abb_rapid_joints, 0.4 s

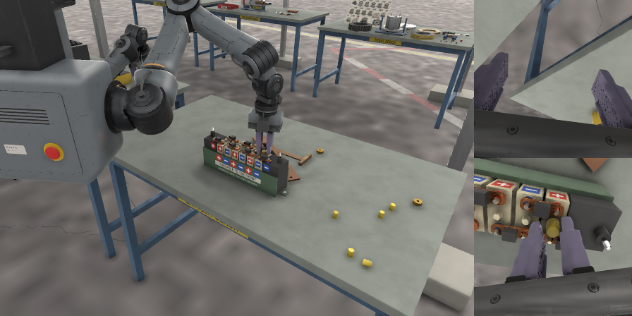R joints 123 1 90 132 66 24 -38, 201 -534 135, 0 0 -100, -18 -98 0, 20. L joints 61 -16 -22 66 5 -109 25, 674 -11 183, 36 2 -93, -6 100 0, 94. Torso joints 278. Base. Camera -724 -546 660, 85 9 -52, 11 -99 1
T_ROB_R: MoveAbsJ [123.3,0.8,89.7,132.0,66.2,24.1,-37.7], vmax, fine, tool0;
T_ROB_R: g_MoveTo 20.4;
T_ROB_L: MoveAbsJ [60.6,-15.9,-22.4,65.9,5.2,-108.9,25.0], vmax, fine, tool0;
T_ROB_L: g_MoveTo 94.0;
Set_torso [278.4];
Set_base [0.0,0.0,0.0];

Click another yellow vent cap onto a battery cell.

T_ROB_R: MoveAbsJ [127.5,7.2,83.5,126.1,66.7,29.7,-37.6], vmax, fine, tool0;
T_ROB_R: g_MoveTo 29.4;
T_ROB_L: MoveAbsJ [60.7,-15.9,-22.4,66.0,5.2,-109.0,25.1], vmax, fine, tool0;
Set_base [-0.1,0.1,0.0];
